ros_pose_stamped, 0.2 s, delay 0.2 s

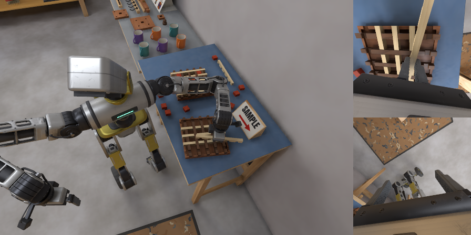R 315 -345 192, 0 0 -100, -50 -86 0, 110. L 340 356 85, -8 7 -99, 80 -59 -11, 13. Base. Camera 649 -88 983, -47 31 -83, 51 86 3
right_pose: {position: {x: 0.3147, y: -0.3447, z: 0.1916}, orientation: {x: -0.965, y: 0.260, z: 0.002, w: 0.001}}
right_gripper: {position: 0.1100}
left_pose: {position: {x: 0.3402, y: 0.3560, z: 0.0855}, orientation: {x: -0.892, y: -0.450, z: 0.022, w: 0.049}}
left_gripper: {position: 0.0133}
base: {forward: 0.0000, left: 0.0000, turn_left: 0.000}

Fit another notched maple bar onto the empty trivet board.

right_pose: {position: {x: 0.3145, y: -0.3448, z: 0.1917}, orientation: {x: -0.965, y: 0.260, z: 0.002, w: 0.001}}
left_pose: {position: {x: 0.3530, y: 0.2930, z: 0.0660}, orientation: {x: -0.842, y: -0.533, z: 0.045, w: 0.070}}
left_gripper: {position: 0.0000}
base: {forward: 0.0000, left: -0.0002, turn_left: 0.000}
